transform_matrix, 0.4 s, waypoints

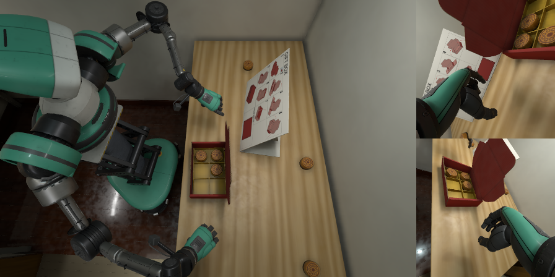R 550 -326 929, 1 0 -100, 50 86 0, 20, tips 15 29 124, 21 64 125, 4 64 125, -13 65 122, -27 67 109. L 495 210 901, 16 30 -94, -92 39 -3, 48, tips 15 -4 124, 15 -90 126, 6 -43 74, -10 -40 66, -22 -39 60. Base. Camera 597 -298 1758, -11 39 -92, 98 21 -3
right matrix: -0.864 0.503 0.006 0.550 0.503 0.864 -0.002 -0.326 -0.006 0.002 -1.000 0.929; gripper: 0.020; thumb: 0.015 0.029 0.124; index: 0.021 0.064 0.125; middle: 0.004 0.064 0.125; ring: -0.013 0.065 0.122; little: -0.027 0.067 0.109
left matrix: -0.357 -0.921 0.155 0.495 -0.872 0.389 0.298 0.210 -0.335 -0.029 -0.942 0.901; gripper: 0.048; thumb: 0.015 -0.004 0.124; index: 0.015 -0.090 0.126; middle: 0.006 -0.043 0.074; ring: -0.010 -0.040 0.066; little: -0.022 -0.039 0.060
base: 0.000 0.000 0.000

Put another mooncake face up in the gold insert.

right matrix: -0.864 0.503 0.006 0.550 0.503 0.864 -0.003 -0.325 -0.007 0.001 -1.000 0.929; thumb: 0.015 0.029 0.125
left matrix: -0.260 -0.961 0.099 0.534 -0.925 0.277 0.259 0.356 -0.276 -0.024 -0.961 0.899; thumb: 0.015 -0.003 0.124
